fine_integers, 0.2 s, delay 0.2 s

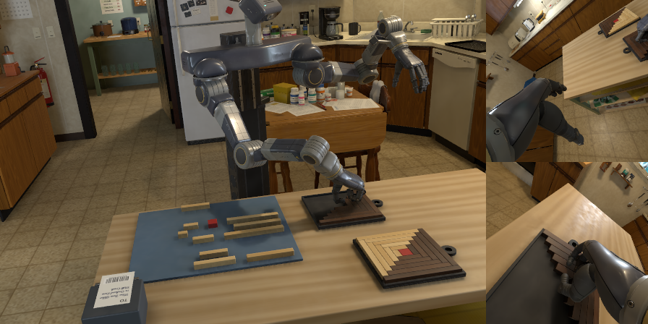R 605 18 18, -7 3 -100, 31 95 0, 10, tips 18 29 108, 19 62 107, 7 45 66, -10 41 59, -21 41 54. L 393 432 284, 0 0 -100, -100 0 0, 96, tips 15 12 123, 21 -106 124, 4 -106 125, -13 -107 122, -28 -104 102. Base. Camera 1614 -761 696, -85 36 -38, 42 90 -8
60487,1797,1823,-4755,-30294,-254,973,1809,2862,10779,1860,6216,10749,676,4453,6643,-975,4133,5885,-2114,4053,5354,39307,43238,28375,22178,-22187,-10,9600,1506,1204,12307,2108,-10568,12423,400,-10622,12529,-1251,-10689,12155,-2811,-10438,10221,0,0,0

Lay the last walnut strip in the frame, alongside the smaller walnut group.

60489,1738,2279,-4752,-30291,-243,1179,1722,2823,10715,1787,6547,10876,678,4456,6636,-991,4160,5864,-2069,4048,5345,39276,43244,28389,22180,-22185,-7,9600,1506,1205,12307,2108,-10568,12422,400,-10622,12529,-1251,-10689,12155,-2811,-10438,10221,-1,12,2
